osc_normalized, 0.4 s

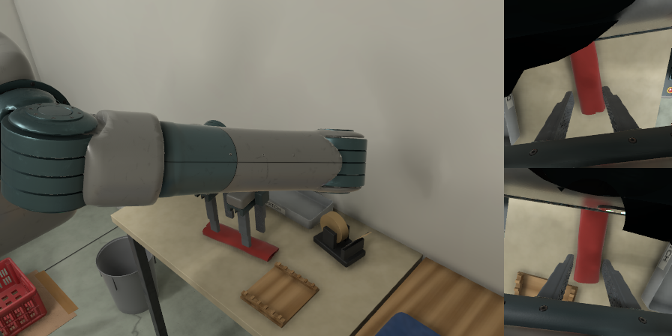R 529 -62 56, -1 0 -100, 98 20 -1, 52. L 510 39 56, 0 0 -100, -98 -20 0, 52. Base. Camera -64 -754 916, 54 61 -58, 72 -69 -6

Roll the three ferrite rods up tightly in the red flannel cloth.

[-0.143, -0.027, -0.099, 0.002, -0.001, 0.000, 0.88, -0.170, -0.036, -0.101, 0.000, 0.000, 0.000, 0.95, 0.000, 0.000, 0.000]
